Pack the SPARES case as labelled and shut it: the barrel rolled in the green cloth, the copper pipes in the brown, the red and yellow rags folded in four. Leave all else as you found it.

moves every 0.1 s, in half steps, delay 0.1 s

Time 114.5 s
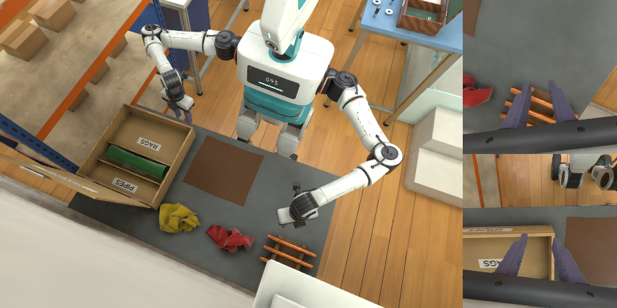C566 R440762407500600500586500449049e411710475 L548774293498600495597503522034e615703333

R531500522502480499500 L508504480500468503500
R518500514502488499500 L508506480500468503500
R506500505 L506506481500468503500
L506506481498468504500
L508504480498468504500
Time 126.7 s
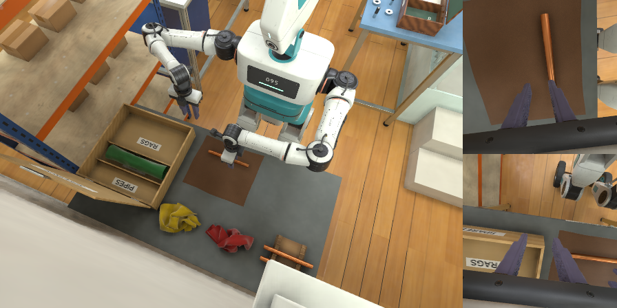C566 R447762412500600500592500462049e411709477 L494782361499600500538500593034e565707336

L550496415494500502500
L552496414494500502500
L550496415493500500500
L549498414493500500500
L551498413494500502500
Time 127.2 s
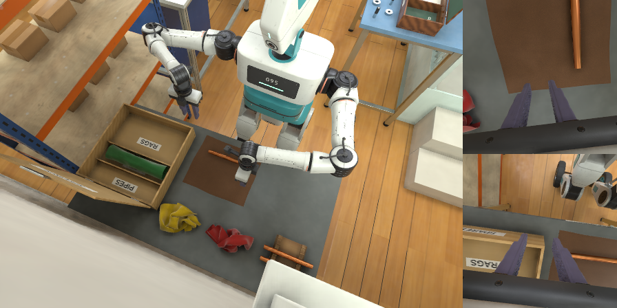C566 R447762412500600500592500462049e411709477 L507780338497600495538506592034e583705331

L552496414494500502500
L550496415494500502500
L550496415494500502500
L550496415492500503500
L550496415491500501500
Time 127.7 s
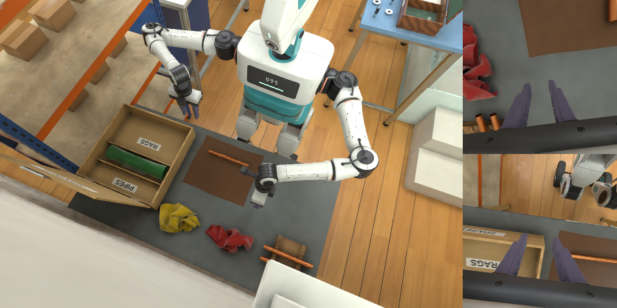C566 R447762412500600500592500462049e411709477 L521779314495599489538512592034e599705330

L550496415493500500500
L549496414494498502500e533496506
L549496414494498502500e525496504
L552496414492500503500e525500504
L550496415492500503500
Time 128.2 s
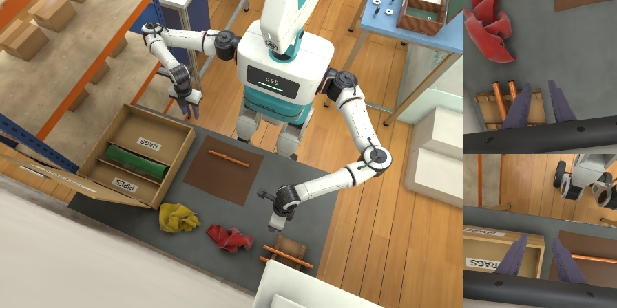C566 R447762412500600500592500462049e411709477 L535778290493598483537518591034e608705331

L548498419494500502500
L535508439496500501500
L521520461
L511526470
L512526472
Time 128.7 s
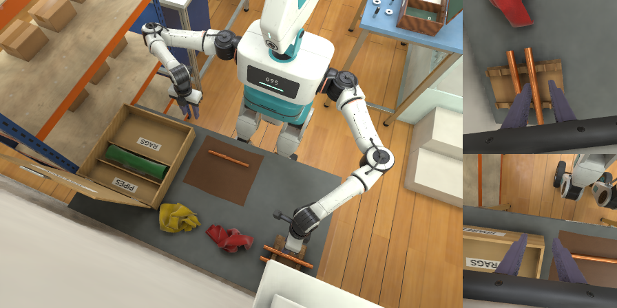C566 R447762412500600500592500462049e411709477 L545780272491598480537522590034e610707332

L512526472
L510526473
L506526481
L500526490
L497528495
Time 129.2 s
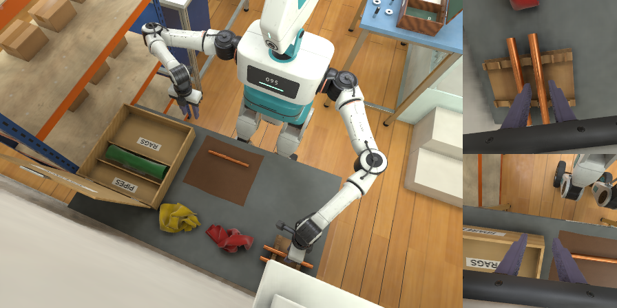C566 R447762412500600500592500462049e411709477 L548787265492598480537522590034e607711331

L498526494
L499516496
hold
hold
L500498500500500500466
L500500500
